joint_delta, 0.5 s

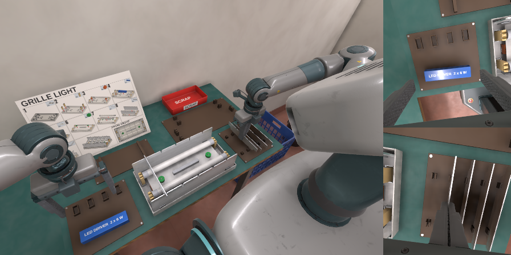R joints 99 60 -114 134 -99 75 -108, 430 -294 50, 0 0 -100, 3 -100 0, 1. L joints 128 70 -124 139 99 -82 65, 394 343 167, 0 0 -100, 0 -100 0, 128. Torso joints 614. Base. Camera 54 221 734, 57 -37 -73, -51 -86 3

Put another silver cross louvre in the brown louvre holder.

R481495495492480489502499 B500500500
